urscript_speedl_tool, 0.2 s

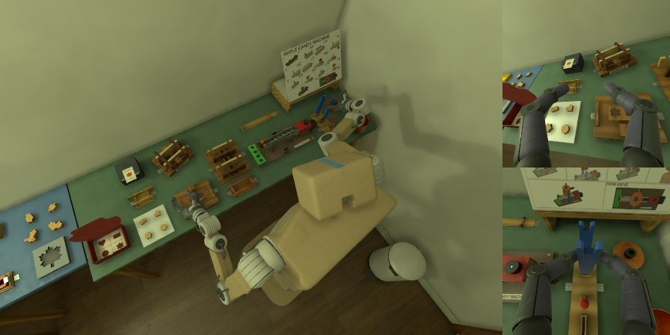R 477 1124 984, -38 64 66, 87 1 50, 23, tips 0 -18 145, 0 22 146. L -310 1063 384, -65 37 66, 76 28 59, 51, tips 0 34 145, 0 -33 146. Base. Camera 1303, 1 89 45, 100 -1 0

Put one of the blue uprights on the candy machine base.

speedl(in_tool([0.012, 0.001, -0.004, 0.00, 0.00, 0.00]), a=5) # right
rq_move(238) # right
set_thumb([0.000, 0.000, 0.000]) # right
set_index([0.000, 0.000, 0.000]) # right
speedl(in_tool([0.000, 0.000, 0.000, 0.00, 0.00, 0.00]), a=5) # left
rq_move(152) # left
set_thumb([0.000, 0.000, 0.000]) # left
set_index([0.000, 0.000, 0.000]) # left
set_base([0.000, 0.000, 0.00])
